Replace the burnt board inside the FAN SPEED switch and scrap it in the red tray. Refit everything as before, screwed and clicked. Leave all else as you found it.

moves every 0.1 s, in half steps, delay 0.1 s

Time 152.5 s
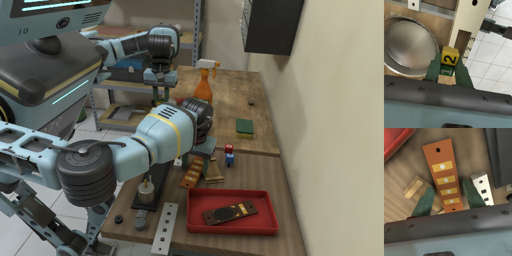C533 R510637399504599510407500538056e457584336 L478613458500600500401500514027e474569534

hold
hold
R500504500
R500508500
R500510500
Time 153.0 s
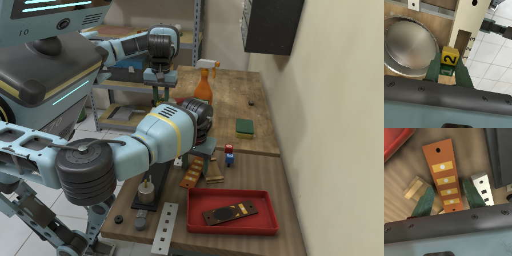C533 R510638399504599510407500538056e457584336 L478613458500600500401500513027e474569534

R500508500
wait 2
R500500500
hold
R500500500500500500482
hold
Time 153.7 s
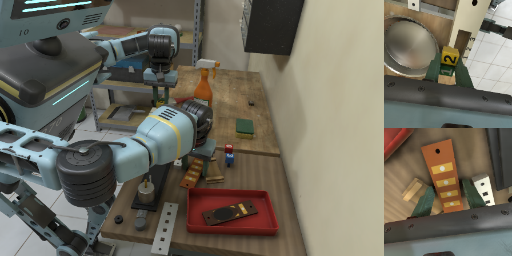C533 R511639399504599510407500538056e457584336 L478613458500600500401500514027e474569534

hold
hold
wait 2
R500484500
R500466500
R502442499
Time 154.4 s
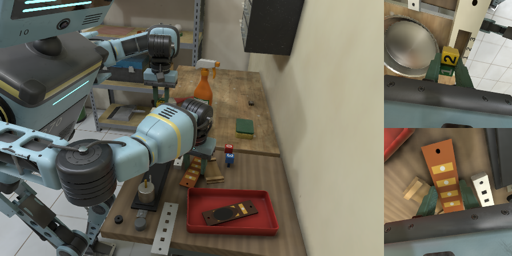C533 R511636399504599510407500538043e457584336 L478613458500600500401500514027e474569534

R497428499
R486428498498496501500
R470444497496492502500
R445466496495486503500e488476475
R423486493493482503500e483480464
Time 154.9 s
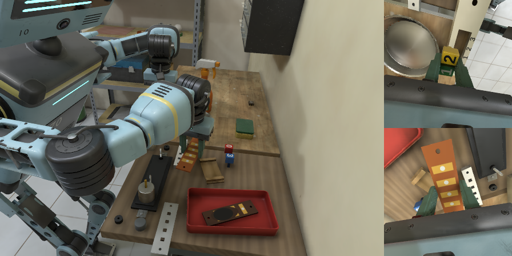C533 R504619398503600508405501532043e456574333 L478613458500600500401500513027e474569534

R409496491491480504500
R406502490491478504500
R420510492493480503500
R440520496495486503500
R465528497495492503500
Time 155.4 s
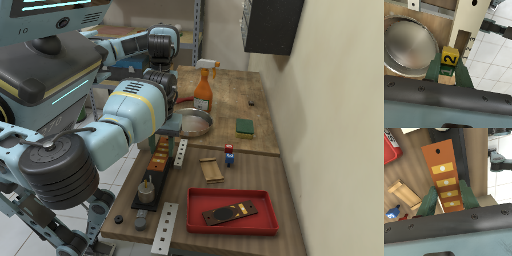C533 R482621396501600501401501515043e452574324 L478613458500600500401500514027e474569534

R484530499
R496520500501498502500
hold
R500500500
hold
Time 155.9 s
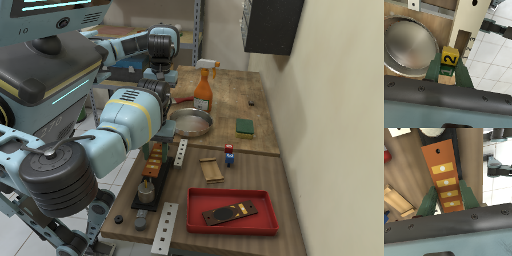C533 R480625395500600500401500513043e452576324 L478613458500600500401500514027e474569534

R500502500
R500506500
R500510500
R500510500
R500510500
R500510500
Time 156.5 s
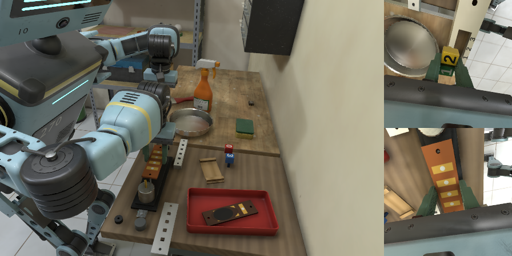C533 R480627396499600500401499513043e452578324 L478613458500600500401500514027e474569534

R500512500
R500512500499500498500
R500510500
R500510500
R500510500
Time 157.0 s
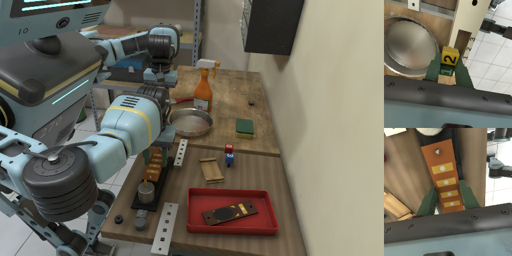C533 R480631396500600500401500513043e452579324 L478613458500600500401500514027e474569534

R500510500e500498500
R500512500
R500512500
R500510500
R500510500
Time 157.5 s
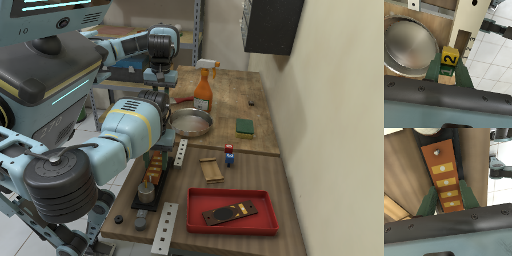C533 R480634396500600500401500513043e452580324 L478613458500600500401500514027e474569534

R500510500
R500510500
R500510500
R500508500
R500500500
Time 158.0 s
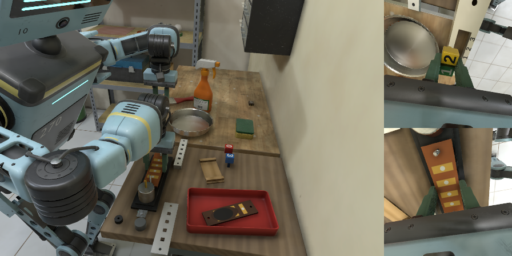C533 R480635396501600500401501513043e452581324 L478613458500600500401500514027e474569534

hold
hold
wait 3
R500500500500500500513
hold
hold
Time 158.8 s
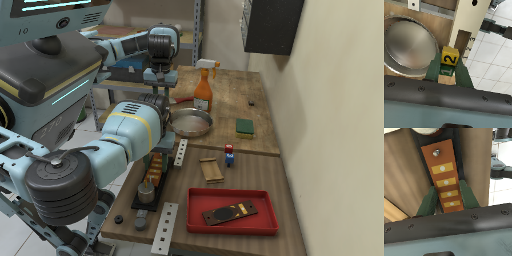C533 R480635396500600500401500513051e452581324 L478613458500600500401500514027e474569534

hold
R500498500
R500486500
R500468500
R502446504
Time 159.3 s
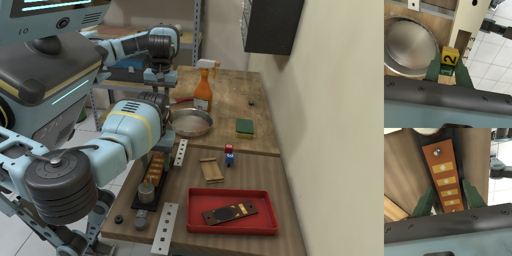C533 R480632396500600500401500513056e452579324 L478613458500600500401500514027e474569534

R506432508
R518440523
R531462541500500500482
R547482560
R556496575e531488587
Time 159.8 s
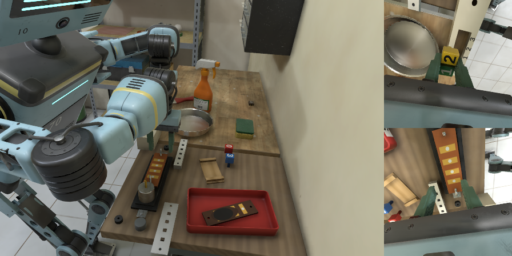C533 R485619402500600500401500513042e454573330 L478613458500600500401500514027e474569534

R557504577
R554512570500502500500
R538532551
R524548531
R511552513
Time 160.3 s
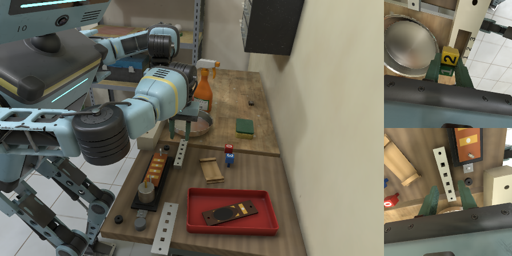C533 R498625420499600499401499514038e461575353 L478613458500600500401500514027e474568534

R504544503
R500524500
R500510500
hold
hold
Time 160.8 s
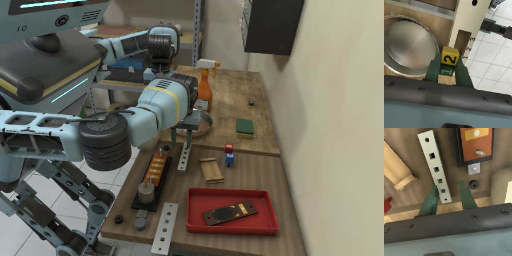C533 R498631421500600500401500514038e461579354 L478613458500600500401500514027e474568534

hold
hold
R505498491
R511500481
R517500472
R521500465
